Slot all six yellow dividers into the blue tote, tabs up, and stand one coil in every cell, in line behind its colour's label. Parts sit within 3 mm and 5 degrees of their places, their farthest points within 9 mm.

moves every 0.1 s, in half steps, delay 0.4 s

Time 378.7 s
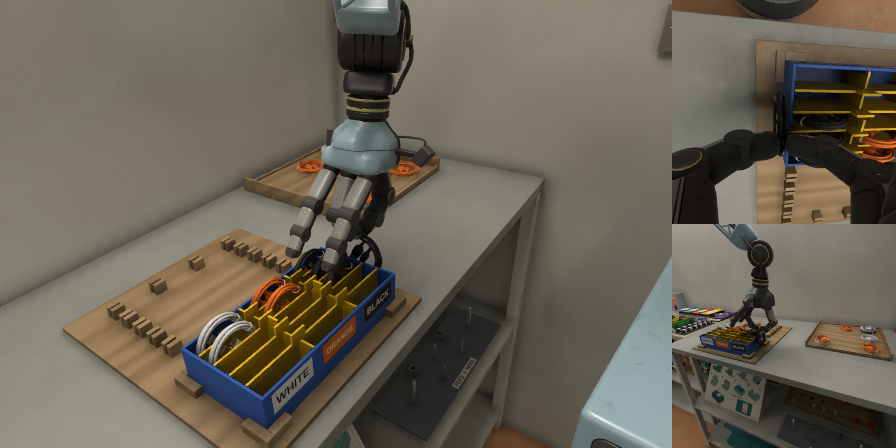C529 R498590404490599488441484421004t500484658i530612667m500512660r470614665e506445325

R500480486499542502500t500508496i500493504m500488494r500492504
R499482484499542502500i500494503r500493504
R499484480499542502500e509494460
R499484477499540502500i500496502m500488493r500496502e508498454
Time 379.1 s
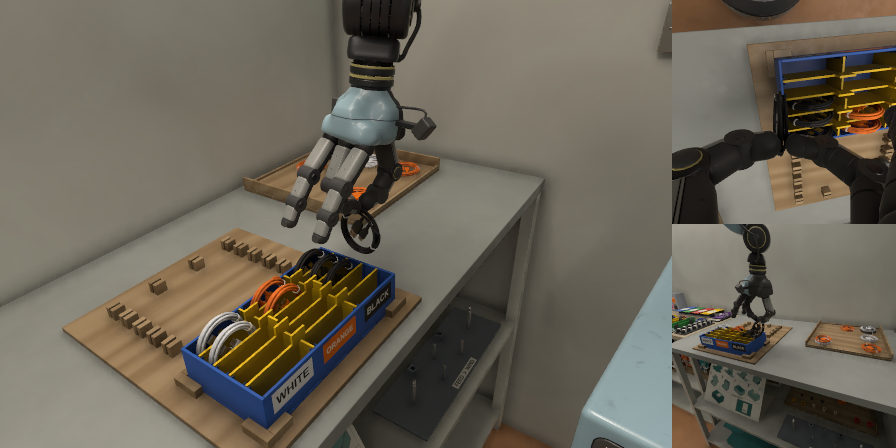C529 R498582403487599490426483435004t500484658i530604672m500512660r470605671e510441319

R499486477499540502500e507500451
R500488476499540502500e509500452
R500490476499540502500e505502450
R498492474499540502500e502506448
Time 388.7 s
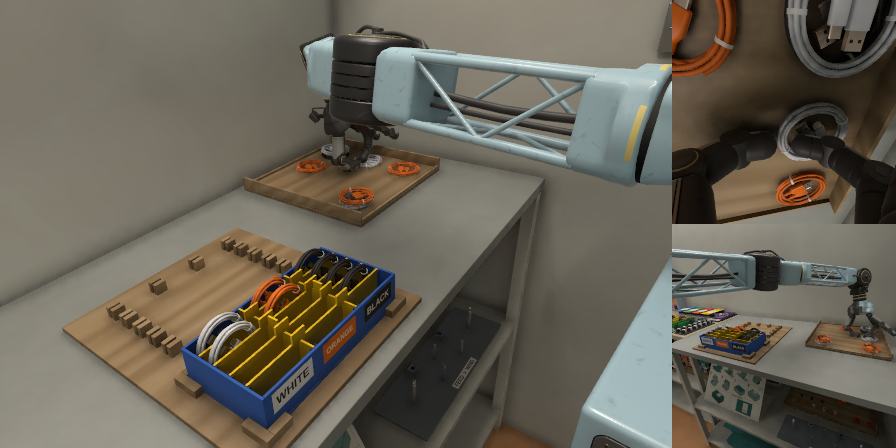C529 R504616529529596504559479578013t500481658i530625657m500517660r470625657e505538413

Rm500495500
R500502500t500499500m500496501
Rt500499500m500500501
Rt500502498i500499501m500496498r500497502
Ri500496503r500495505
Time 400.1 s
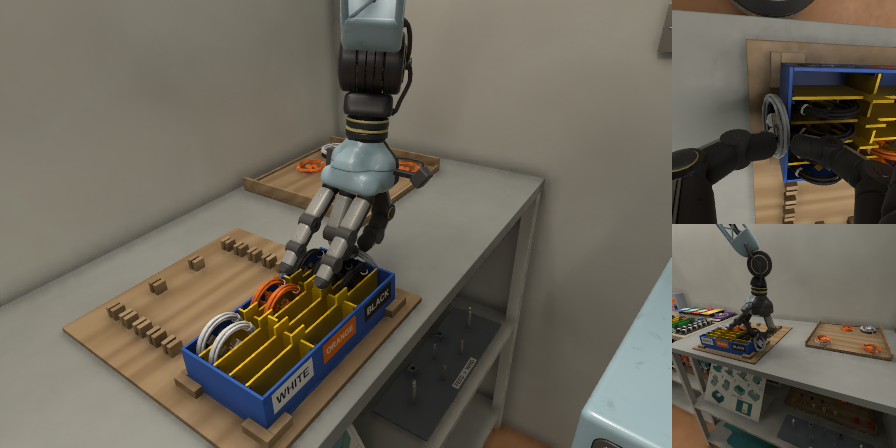C529 R498601402490599487440483422008t500483657i530625657m500514660r470625657e512441340

R502494504t500503499i500495504r500493506
R504484508i500495505m500495498r500492506
R506464509t500504498i500495504m500494497r500492506
R507446507t500504498i500494505m500493497r500492506
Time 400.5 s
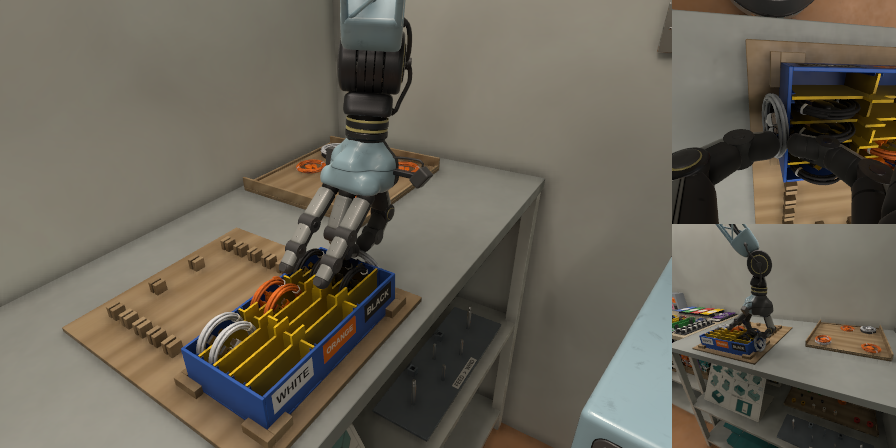C529 R497601402490599487440484422006t500484658i530624658m500512660r470624657e512441340

R503432502501504498500t500505497i500495504r500493505e538468466
R499430497500512500500i500497502m500492496r500492505e539468459
R492442487500524500500t500506496m500491495r500493504
R488454482499534502500t500507496i500498502m500490495r500493504
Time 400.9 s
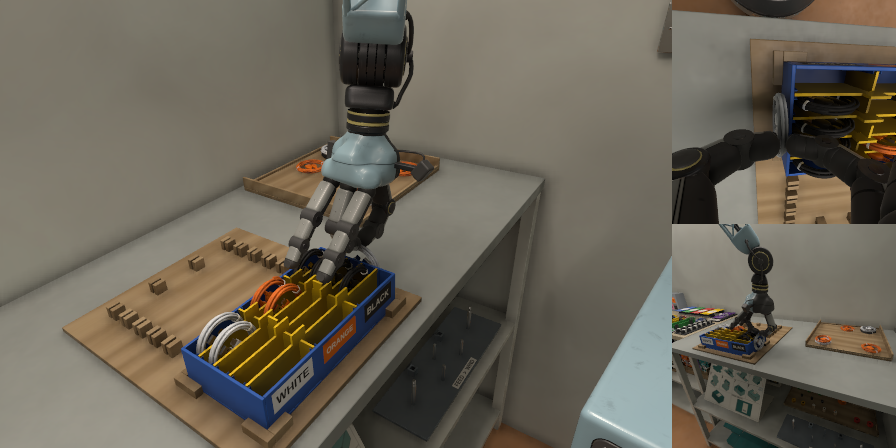C529 R498596404490599487440484422004t500484658i530618663m500512660r470615665e517437339

R482464473499538502500i500499500m500489494r500492504
R478468465499540502500t500508496i500499500r500492504e524482451
R474474457499540502500i500497502r500493503e522486444
R467476450499540502500i500493504r500496502e524486441
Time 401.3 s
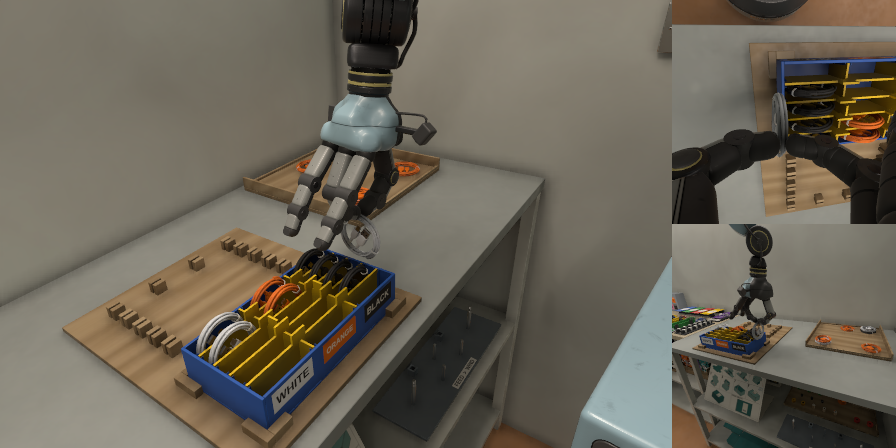C529 R498583403488599489432484429004t500484658i530610669m500512660r470606670e524431330

R463478445499540502500e527486441
R460480438499540502500r500498501e525488437
R457484436499540502500i500495502e528490442
R456488433499540502500i500495502e536486455
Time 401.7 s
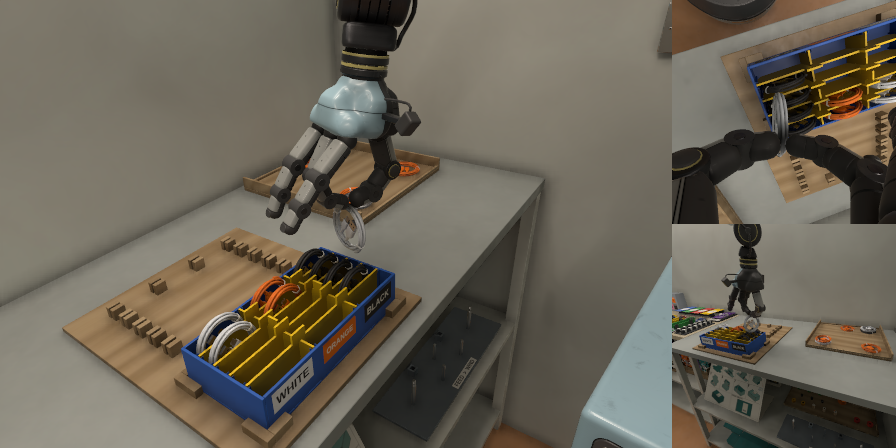C529 R493577395484598492415482451004t500484658i530609670m500512660r470597675e530428320

R456490433501540503500e532490454
R456492433501540503500i500495502
R455496432499540502500
R457500436498540503500
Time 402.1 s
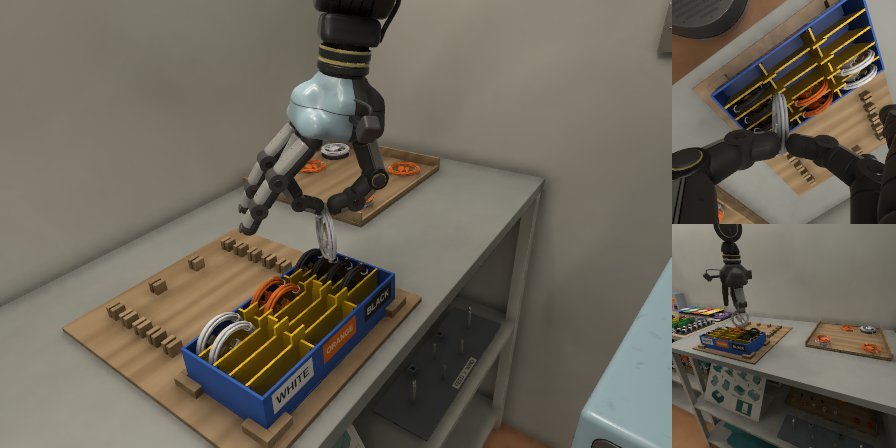C529 R484573383482598497404482477004t500484658i530600674m500512660r470595676e535426308

R461504441498540503500e490524423
R463506445498540503500e487530418
R467510450501540503500e483534420
R471514458501540503500e483534427
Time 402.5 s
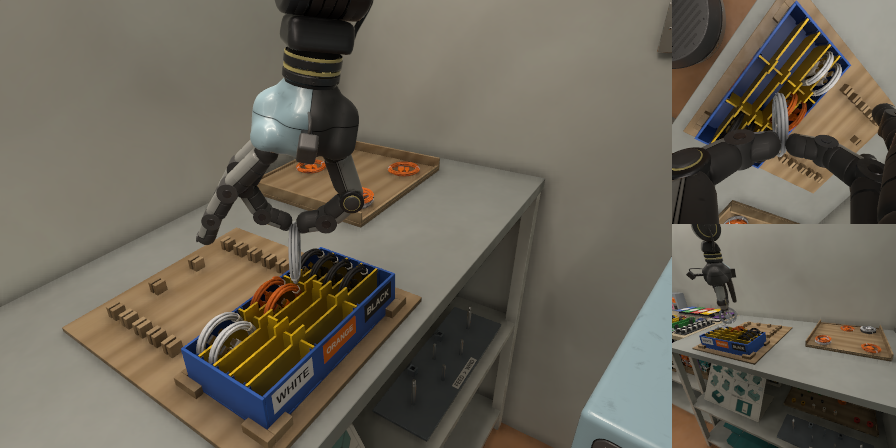C529 R476572370481598502402481505004t500484658i530595676m500512660r470595676e538427296

R480516466499540502500e479538432
R482520473499538502500e479540439
R488526482499532502500e478536455
R494530488499524502500e476528471
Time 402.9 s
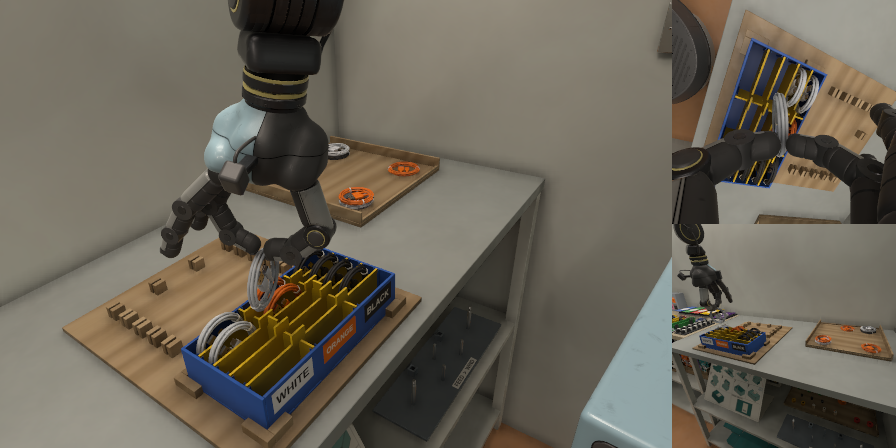C529 R468573359480598508408479533004t500484658i530595676m500512660r470595676e534433279

R497530493e478518490
R498524499e484508501
R502514501e492502504
R502506501500500500500e498500503
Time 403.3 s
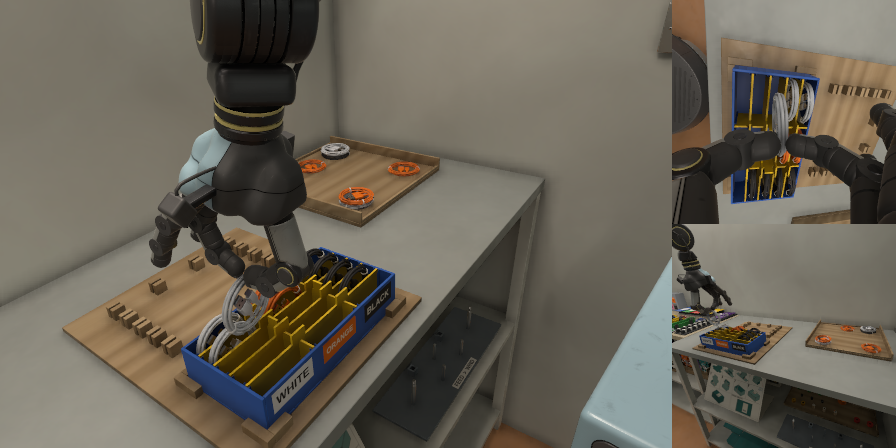C529 R465578354482598512419478555004t500484658i530595676m500512660r470595676e529441269

Re502498501
hold
hold
R495502507500502500500
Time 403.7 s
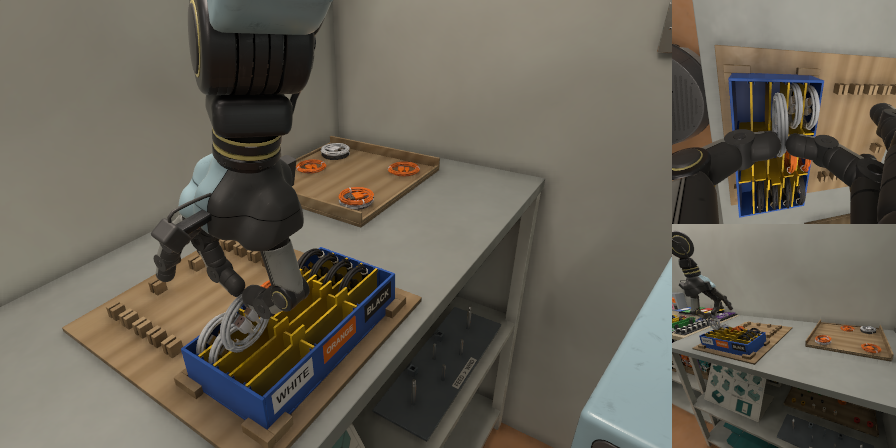C529 R465582354482598513421478557004t500484658i530595676m500512660r470595676e527442269

R489508512498502499500
R489516512
R495522507
R499532502
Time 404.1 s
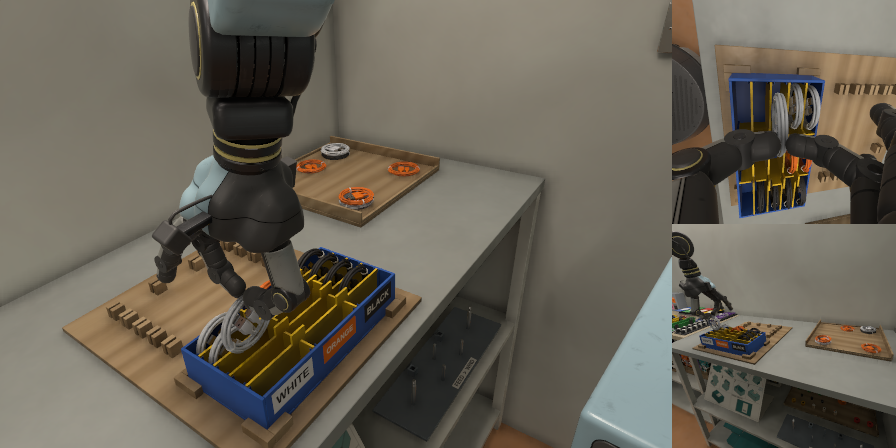C529 R465582354482598513421478558004t500484658i530595676m500512660r470595676e527443270

R500540500
R499546502e468518507
R502544501
R503540499
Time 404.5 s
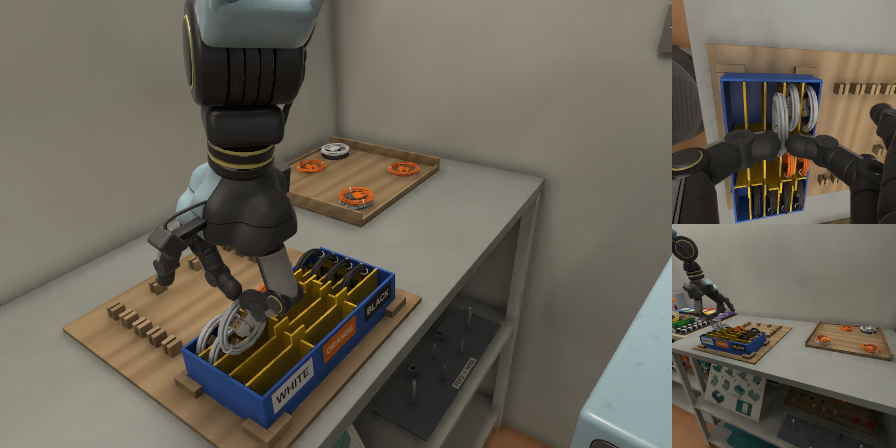C529 R463586356483598512422479558004t500485658i530595676m500512660r470595676e522445272

R502532501
R502520501
R500512500
hold
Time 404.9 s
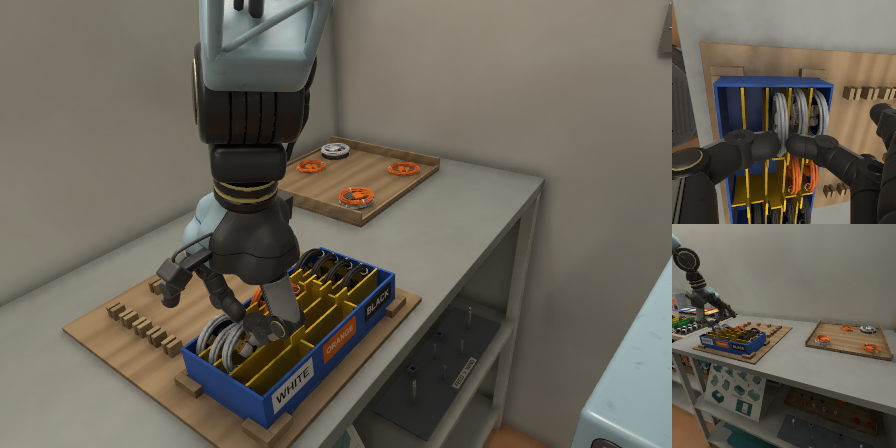C529 R463595356483598513422479558004t500485658i530595676m500512660r470595676e516448274

hold
hold
Rt500506496m500492496
Rt500502499m500497499
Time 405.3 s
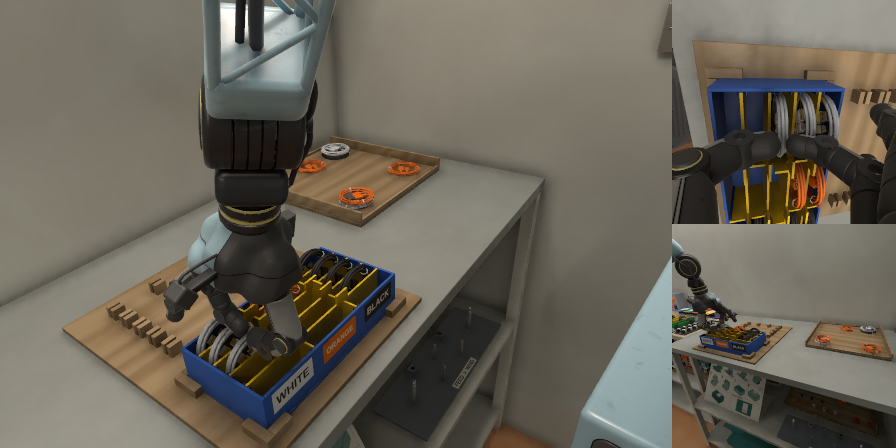C529 R463599356483598512422479558004t500485658i530595676m500512660r470595676e514449275

Rt500499500m500501500
hold
Rt500498500m500501500
Rt500498500m500502500
hold
R500494500
R502486501i500511494r500511495
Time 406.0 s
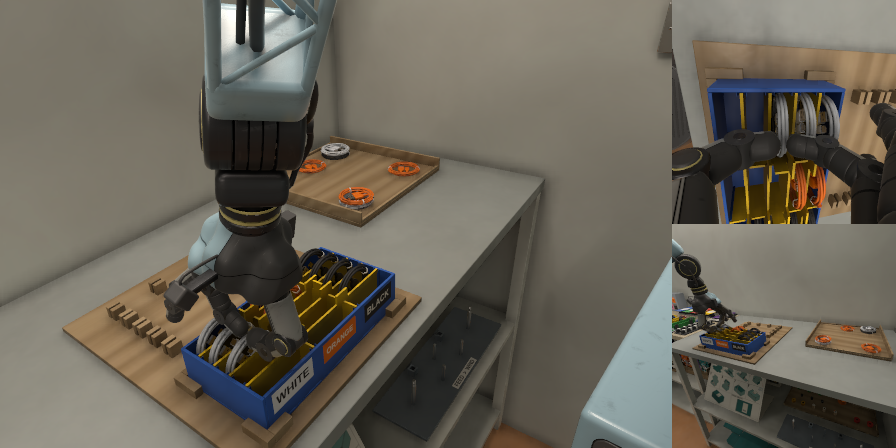C529 R463599356483598512422479558005t500484658i530595676m500513660r470595676e514449275

R502474504500496500500t500501500i500520489r500520489
R504466508503490499500t500499500i500520488m500502500r500520488e522482500
R506468519504478501500t500498500i500515490m500503500r500516489e521474519
R511478530504468501500i500512491r500512491e515468545
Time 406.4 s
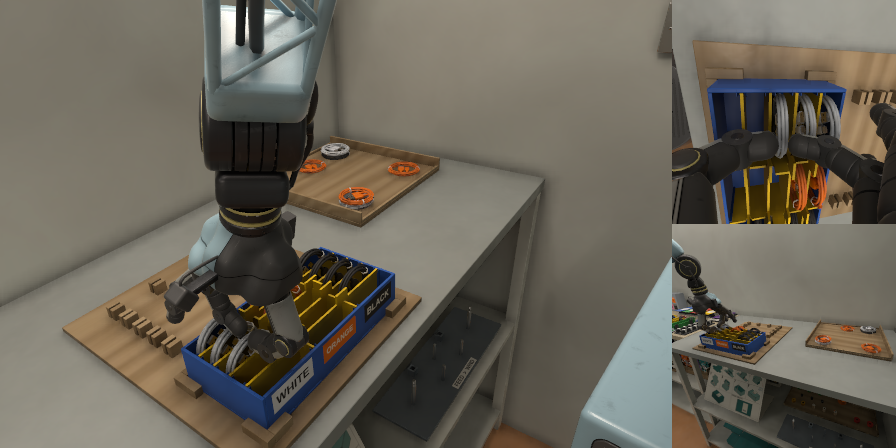C529 R463598356483598512422479558009t500482658i530595676m500514660r470595676e515448275

R512484542503462502500r500508493e510466566
R515486549503460502500i500506495r500505496e509466572
R518488559506460502500
R520492570506460502500i500502498r500504496
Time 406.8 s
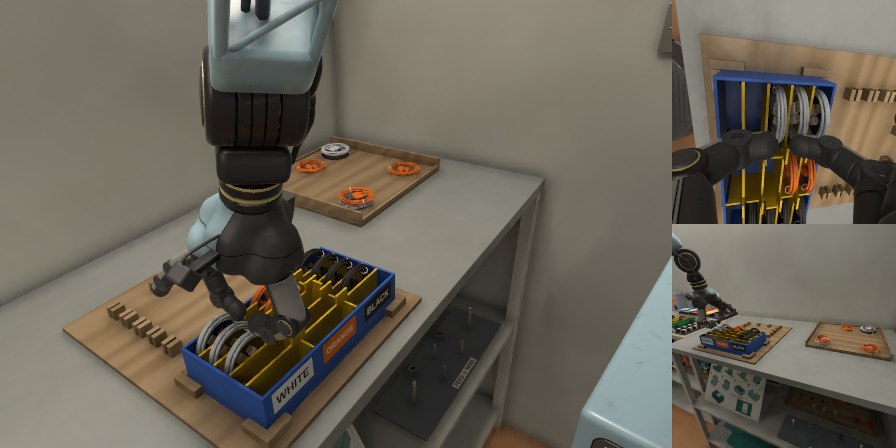C529 R464593358481597512416478549011t500482658i530616663m500516660r470617663e518443279

R523496582504462501500r500502498
R526498586504462501500e487492586
R527500592504464501500r500503497e474508572
R528502597503464502500e471512573
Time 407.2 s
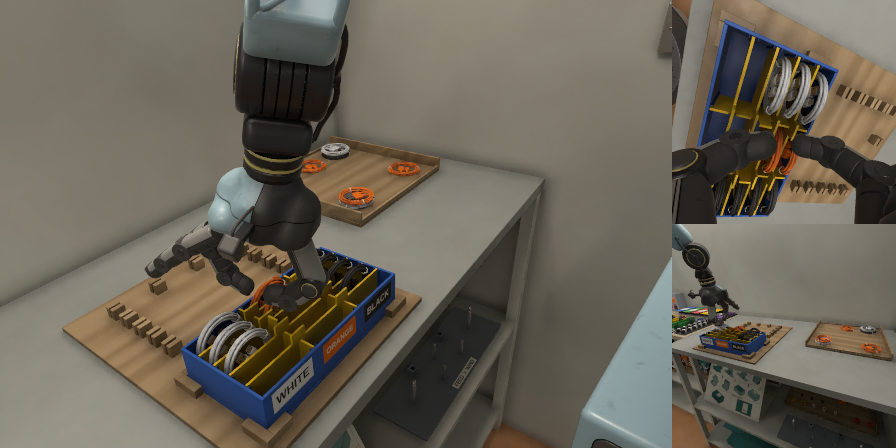C529 R467590368477597510406475523013t500481658i530624658m500517660r470623658e520437295

R530504601503464502500e475514582
R530504604504466501500e477514589
R529504605506466502500e477518589
R531506607506466502500e476524591
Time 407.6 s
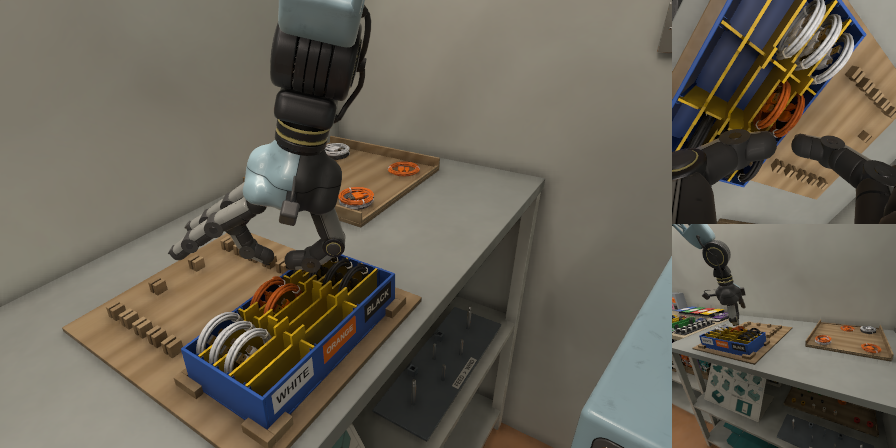C529 R472590386474596506403474497013t500481658i530624657m500517660r470622659e515437312

R533510610504466501500e477528593
R532510612504466501500e480532598
R533512613503464502500e484536601
R533512613505464503500e488540599
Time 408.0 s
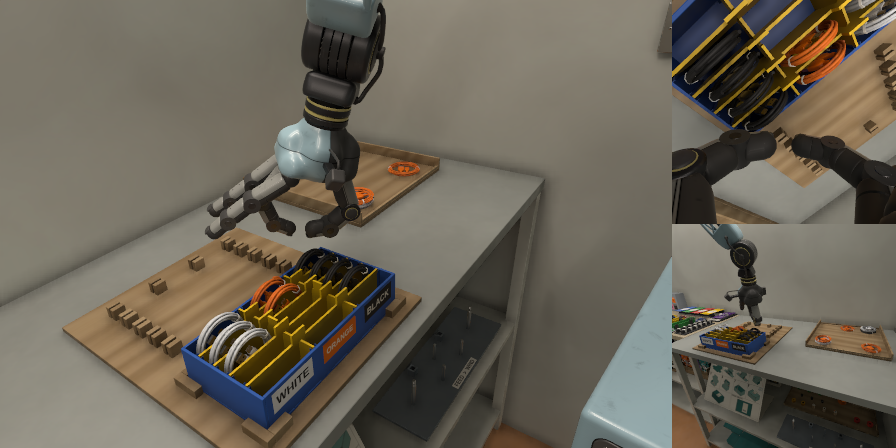C529 R478591407472596502408474472013t500481658i530624657m500517660r470622659e511441330

R532512615506464502500e492542599
R531514614506464502500e495544599
R532514612506464502500e499546599
R533516613506464502500e505550598
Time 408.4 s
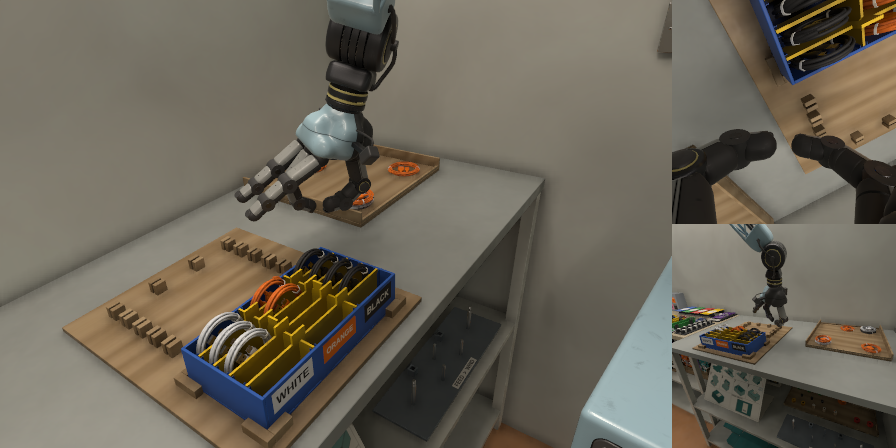C529 R484593429471596496418474449013t500481658i530624657m500517660r470622659e507448350

R530516608505462503500e510552597
R529518603506460502500e513554594
R524516588506464502500e514546578
R518514566504472501500
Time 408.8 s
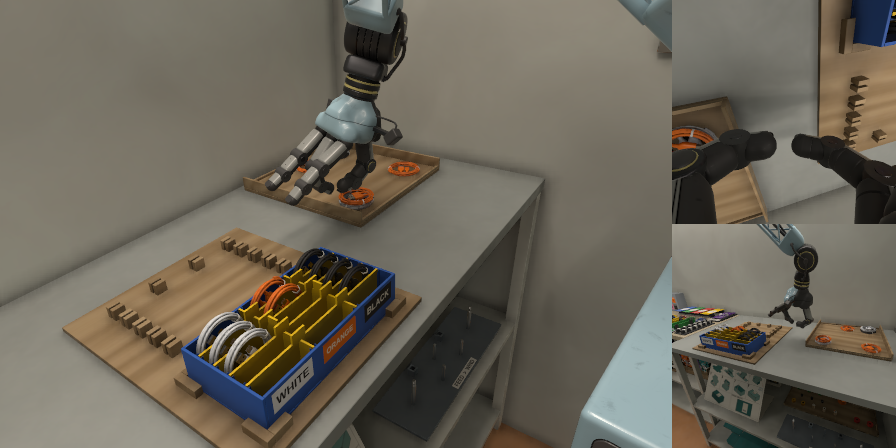C529 R490596452472596492434475429013t500481658i530624657m500517660r470622659e507458370

R515512549503478502500
R512510542503480502500e547500552
R513512541503478502500e578484564
R512508545504478501500e593480570
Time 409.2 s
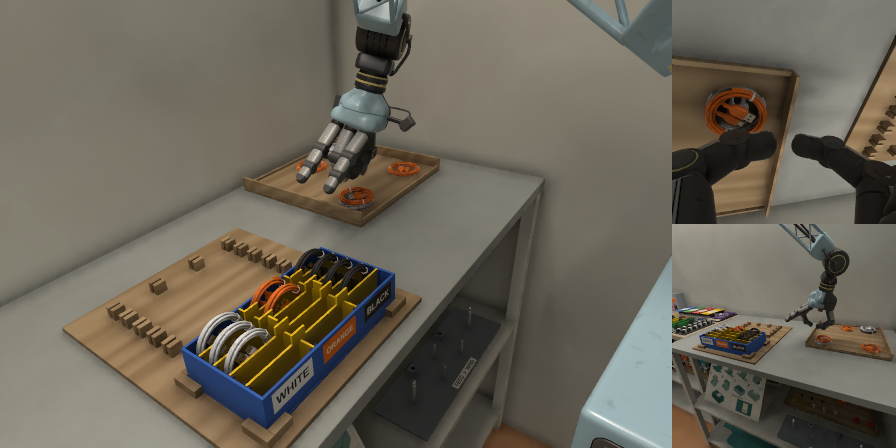C529 R496599472473596487456476414013t500481658i530624657m500517660r470622659e509468387

R511508544504476501500e588490566
R508506537503480502500e572498555
R509506528503486502500e552504541
R504504515502492501500e528502522
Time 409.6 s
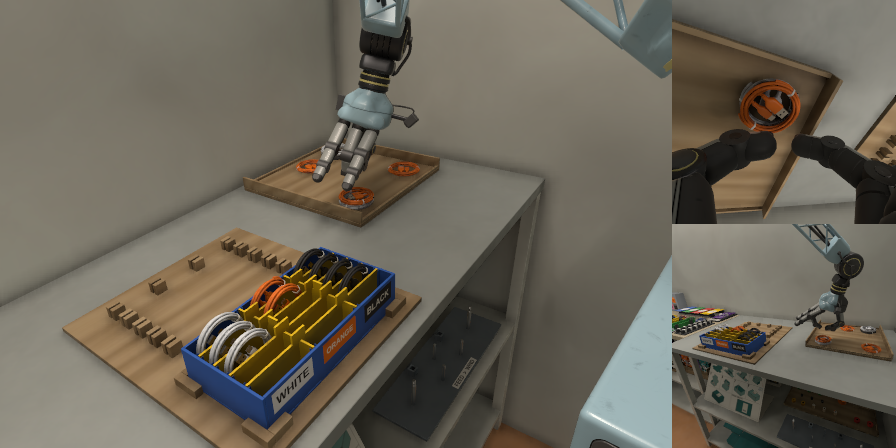C529 R499602480475596485470477407013t500481658i530624657m500517660r470622659e522467399

hold
hold
R503500499
hold
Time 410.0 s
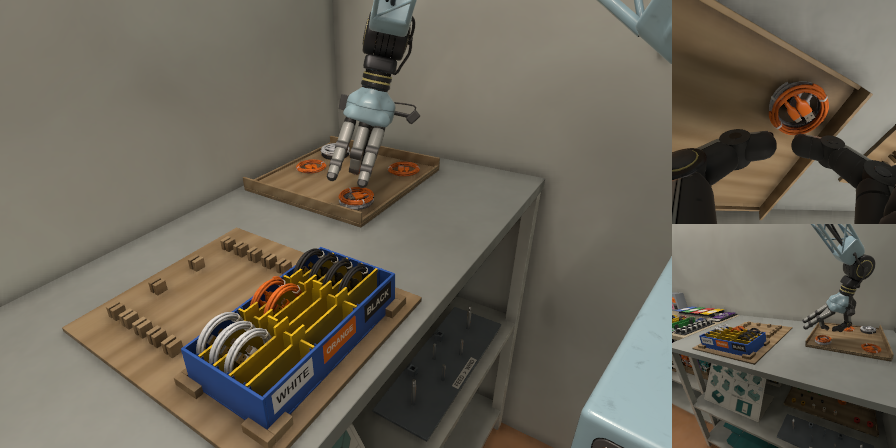C529 R500604488476596484482479404013t500481658i530624657m500517660r470622659e533467408

hold
R498508499
R498516499500498500500e508508510
R498530499500494500500e516512519
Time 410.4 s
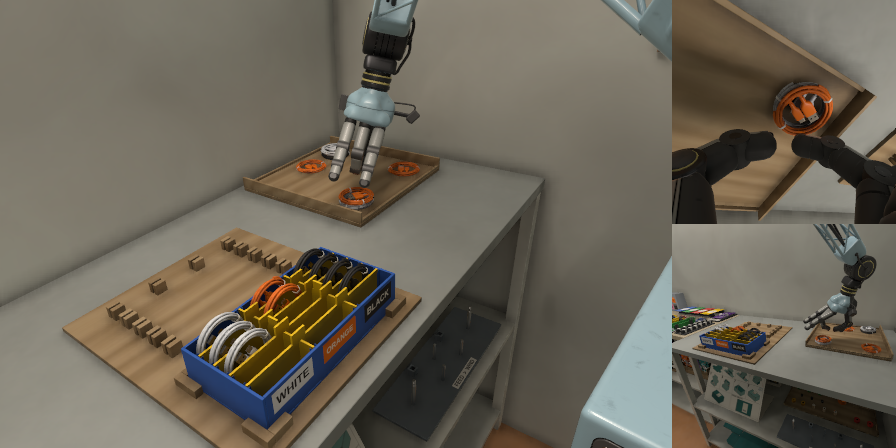C529 R500604488476596484483479404013t500481658i530624657m500517660r470622659e533467408

R498536499500494500500e518516523
R498536499500496500500e512518521
R498530499500498500500e509514516
R498520499e511508512
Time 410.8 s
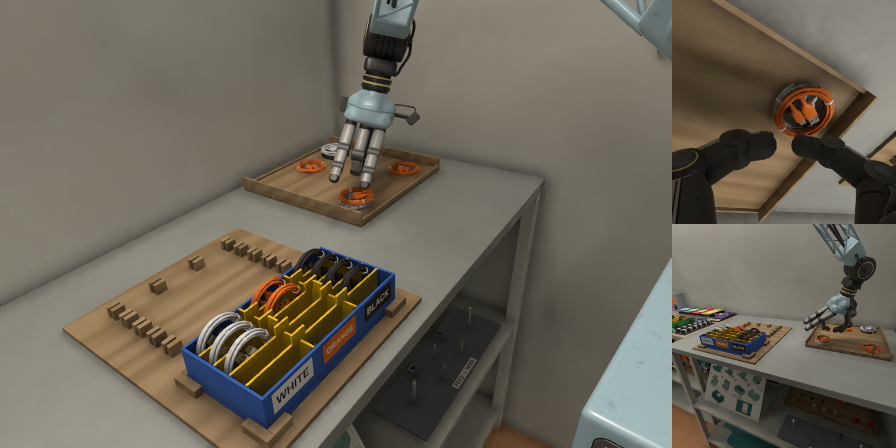C529 R500606487476596483484479403013t500481658i530624657m500517660r470622659e534469410

R501514498e512504511
Re510502507
R500502500
hold
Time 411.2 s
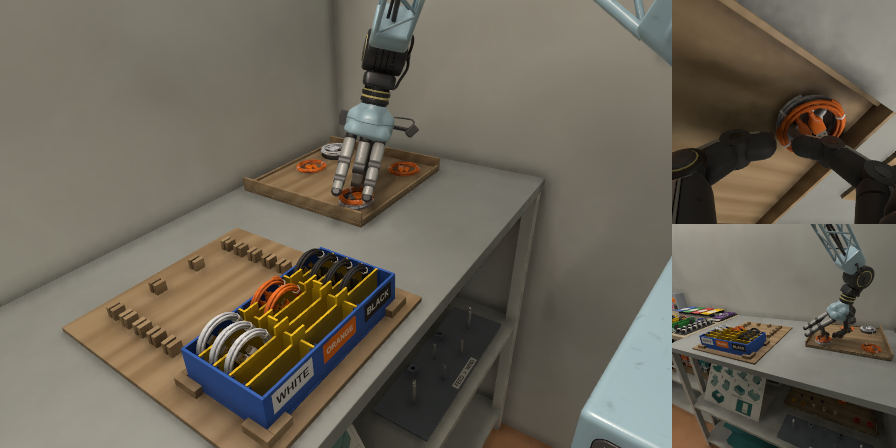C529 R500613487477596483487479403013t500481658i530624657m500517660r470622659e536472413

hold
Rm500500501
Rt500503500m500497501r500502498
Rt500505500m500496500
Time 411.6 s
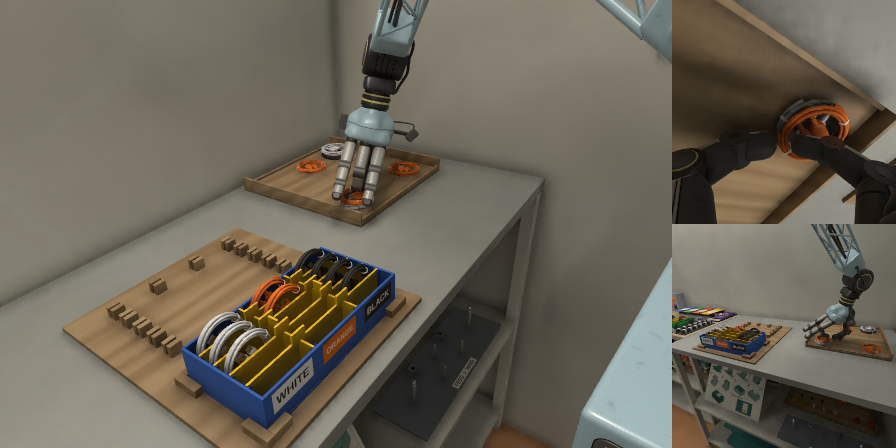C529 R500614487477596483487479403013t500481658i530624657m500517659r470622659e538472414

Rm500496500
Rt500504500m500496500r500503497
Rt500504500m500501500
Rt500501499i500499501m500497499r500503497
R500502500t500503497i500495505m500492496r500499500
Rt500504496i500493506m500488494r500495504
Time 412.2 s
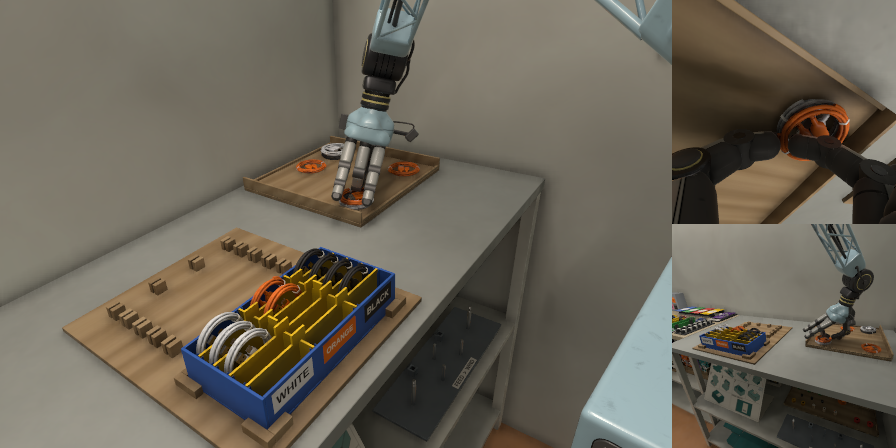C529 R500614487477596483487479403006t500485658i530624657m500514660r470621660e538472414

R500496500t500505496i500493506r500493505
R500490500t500506496i500492506r500494504e510492500
R499480497497502498500t500507496i500492506r500496503e519488501
R502472494491508496500i500492506e522488503
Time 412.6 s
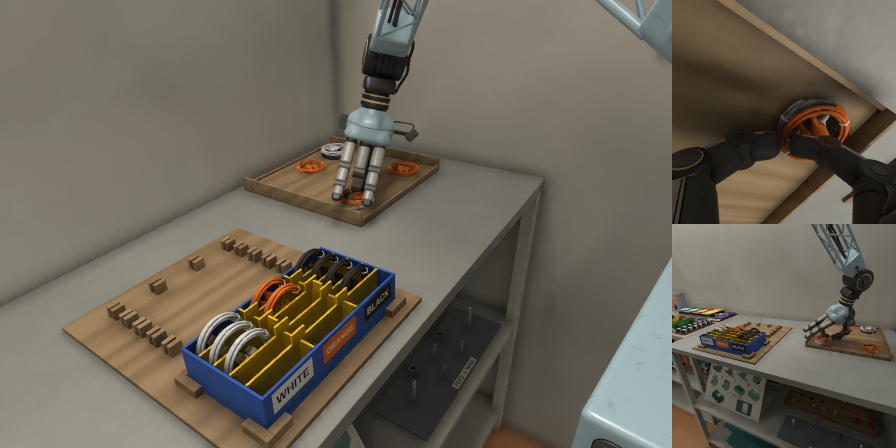C529 R500614487477596483487479403005t500485658i530621660m500513659r470616664e538472414

R502468490485518494500i500492505m500489494r500502499e523492506
R503470482479524492500i500492505e515498506
R503472478475528490500i500493504
R503472475474528489500i500493504
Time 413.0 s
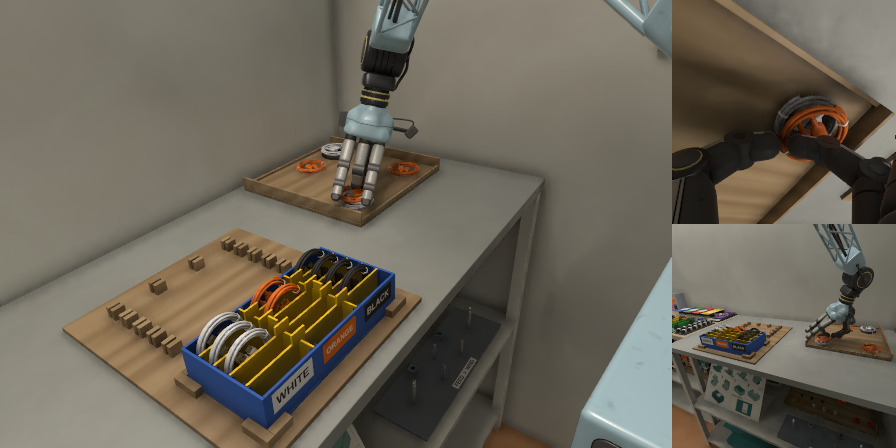C529 R500610487478596481484477404005t500484658i530612667m500513660r470607671e541470414

R502476470474528489500
R503478463472528491500i500495502r500499500
R505480457472528491500
R507480451472528491500i500497501r500499501
